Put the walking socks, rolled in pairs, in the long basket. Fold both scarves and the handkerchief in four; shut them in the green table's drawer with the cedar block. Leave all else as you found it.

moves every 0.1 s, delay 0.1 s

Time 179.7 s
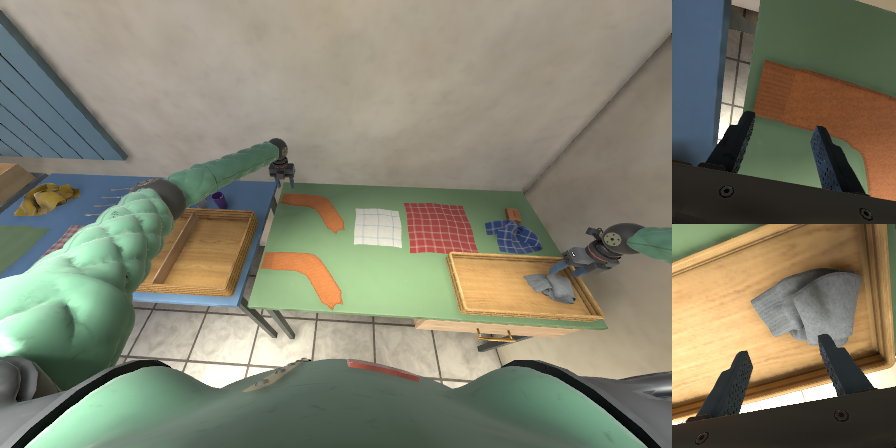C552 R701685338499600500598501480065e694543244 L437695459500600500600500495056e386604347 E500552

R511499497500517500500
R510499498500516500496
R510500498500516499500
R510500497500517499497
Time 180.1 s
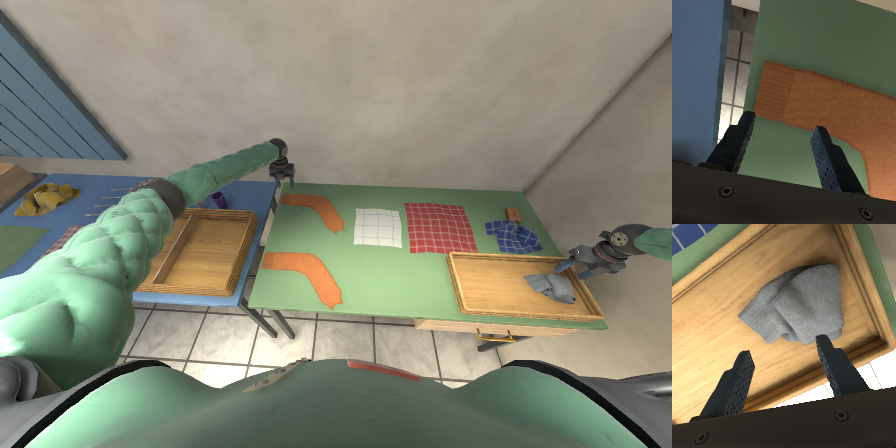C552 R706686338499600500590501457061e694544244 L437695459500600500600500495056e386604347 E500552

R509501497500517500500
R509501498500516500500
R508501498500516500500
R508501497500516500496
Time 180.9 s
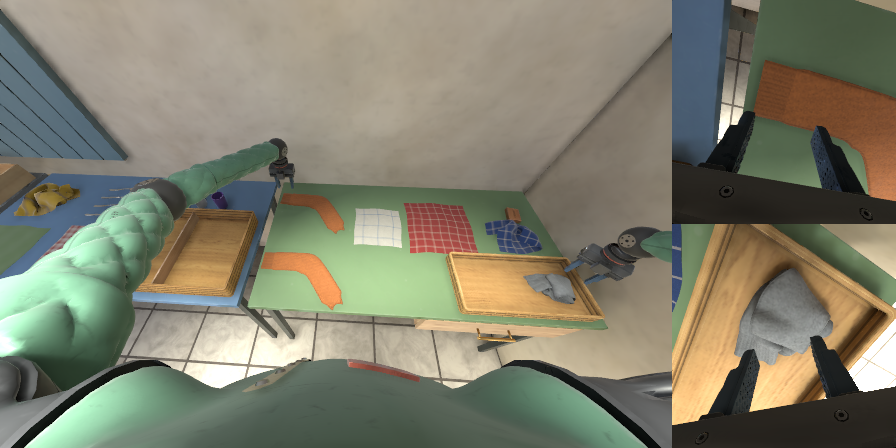C552 R714689337499600500559501419051e695549243 L437695459500600500600500495056e385604347 E500552

R506503497500517500500
R505504498500517500496
R504504498500516500500
R504504498500516500500
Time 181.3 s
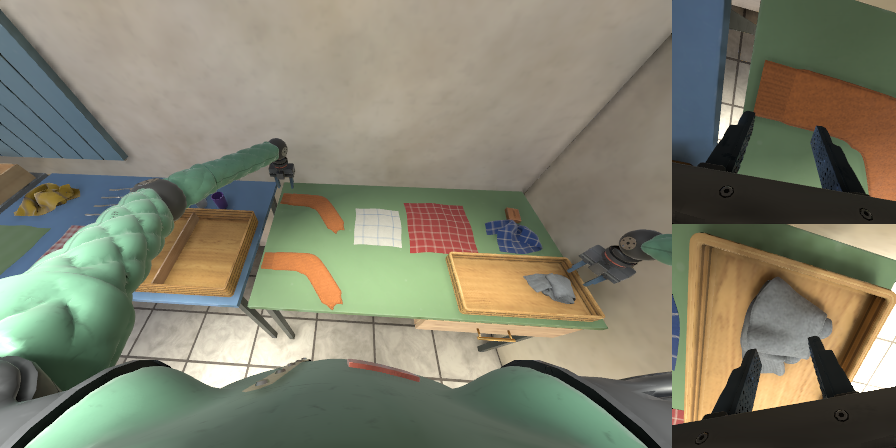C552 R717691337499600500537500407047e695553243 L437695459500600500600500495056e386604347 E500552

R503504498500516500500
R503505498500516500495
R503505498500516499500
R502506498500515499500
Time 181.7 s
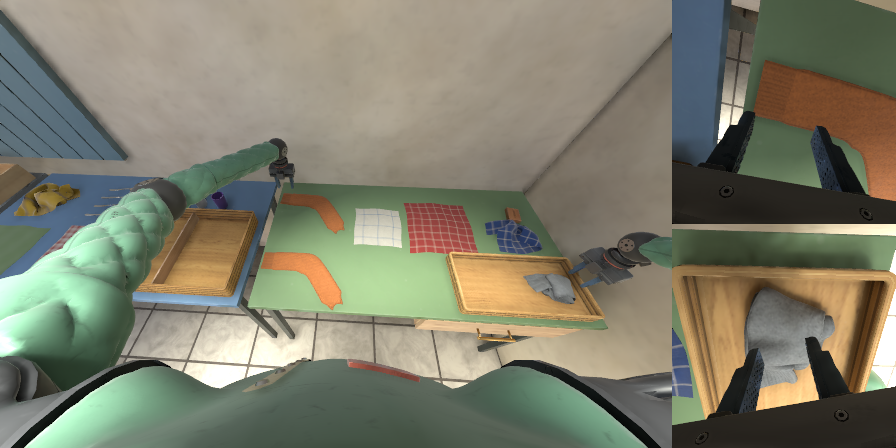C552 R719694336499600500513500401042e694557242 L437695459500600500600500495056e385604347 E500552

R501510497501510500500
R501515497501505500500
R501519498
R500522498
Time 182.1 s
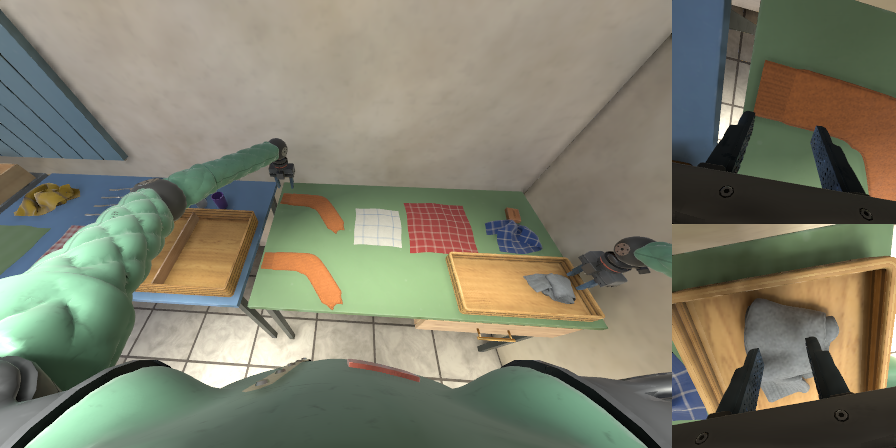C552 R720700336499600500500500400042e694565241 L437695459500600500600500495056e386604347 E500552

R500518498
R500513498
hold
R499499498
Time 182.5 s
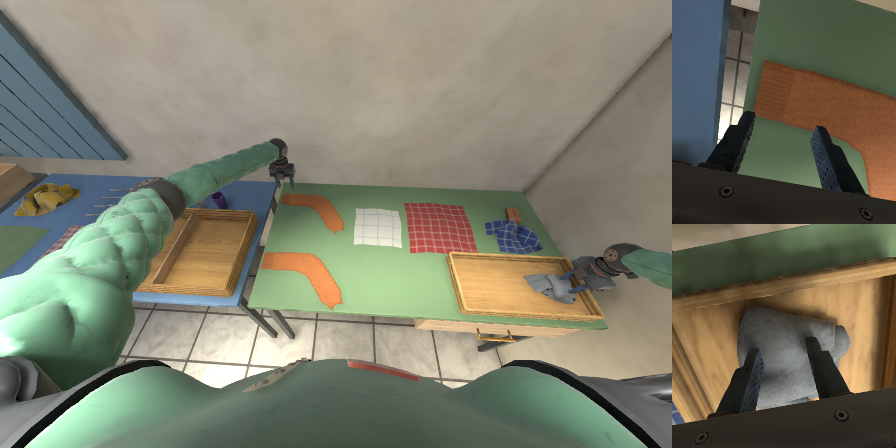C552 R720708336499600500500500400042e693573240 L437695459500600500600500495056e385604347 E500552

hold
hold
R500498499
hold
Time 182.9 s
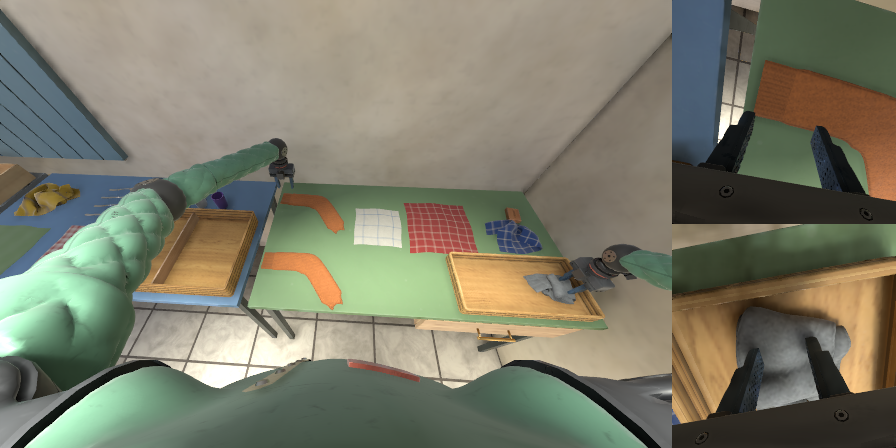C552 R720708336499600500501500400042e693573240 L437695459500600500600500495056e386604347 E500552

R497498499
R495497499
R492497499
R490497499
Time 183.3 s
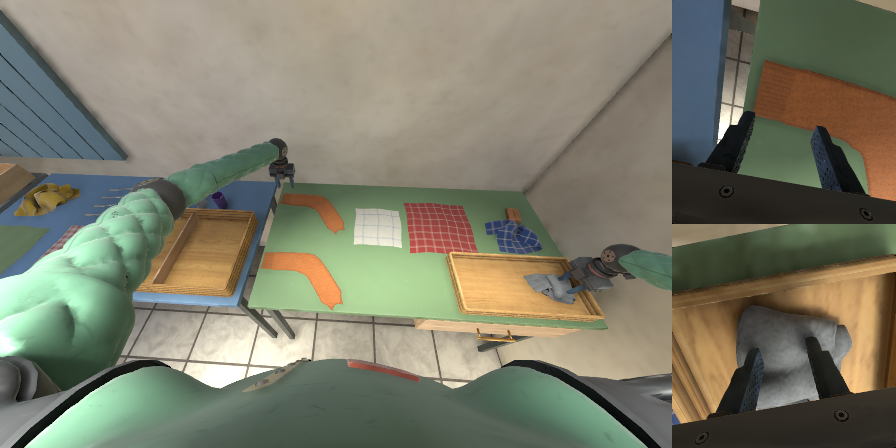C552 R719708336499600500501500400042e693572240 L437695459500600500600500495056e385604347 E500552

R488498499
R487498499
R487498499
R487497500
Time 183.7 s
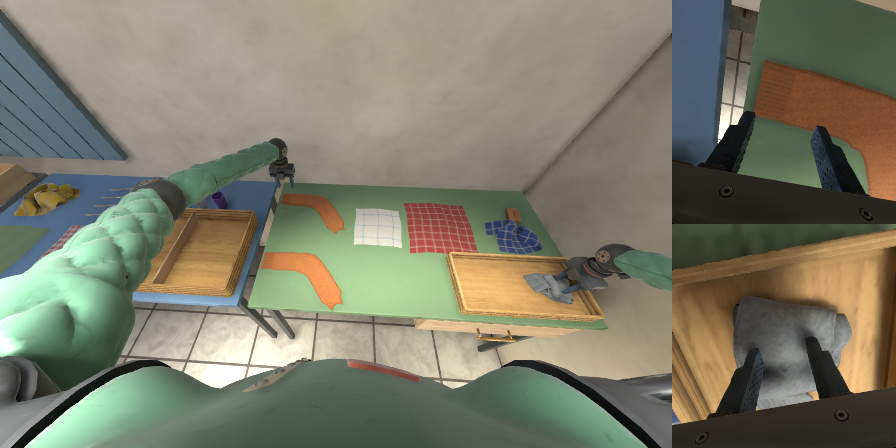C552 R714709336500600500500500400042e693572240 L437695459500600500600500495056e386604347 E500552

R487497500
R486497500
R487498499
R487498499500500499500
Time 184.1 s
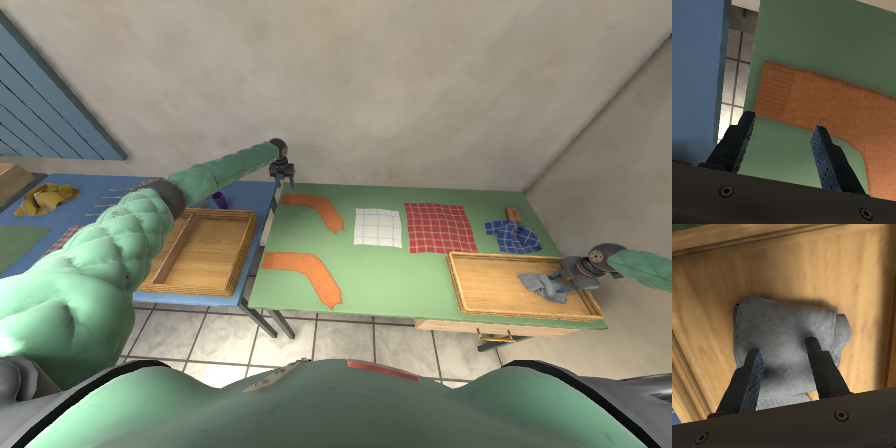C552 R708708337500600500501500400042e693571240 L437695459500600500600500495056e386604347 E500552

R487498499
R487498500
R487498500
R486498500
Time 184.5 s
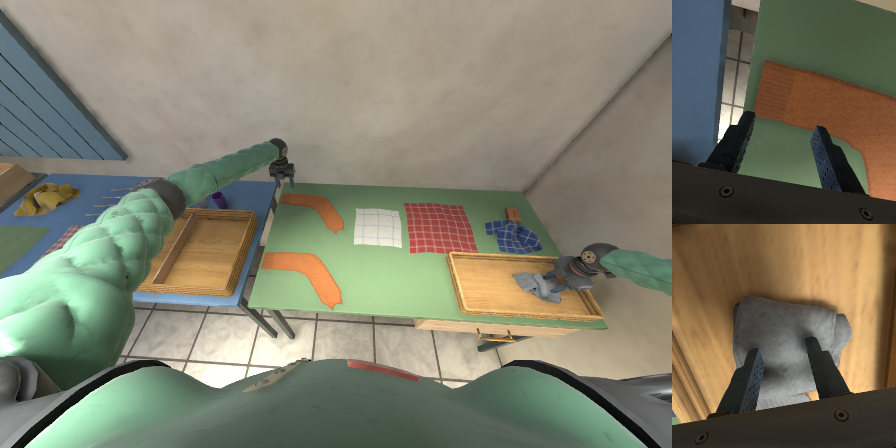C552 R703709337500600500501500400042e693571240 L437695459500600500600500495056e386604347 E500552

R487498500
R487498499
R486498499
R487498499
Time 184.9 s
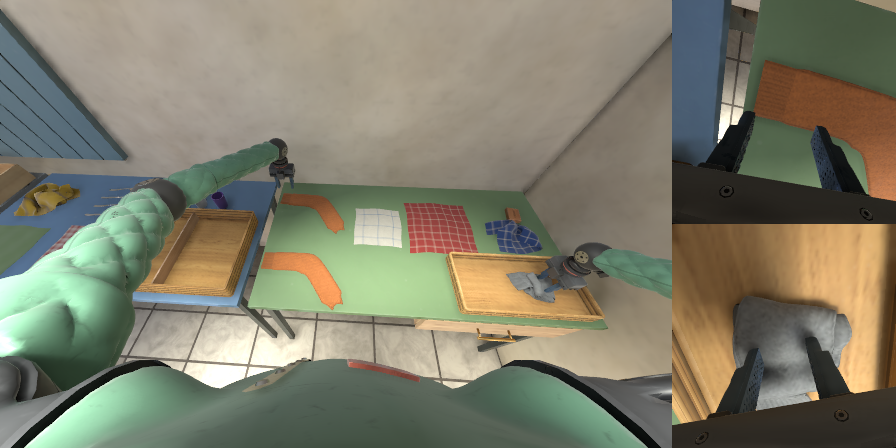C552 R698709338500600500501500400042e693571240 L437695459500600500600500495056e386604347 E500552

R488498500
R489498500
R492498499
R495498499
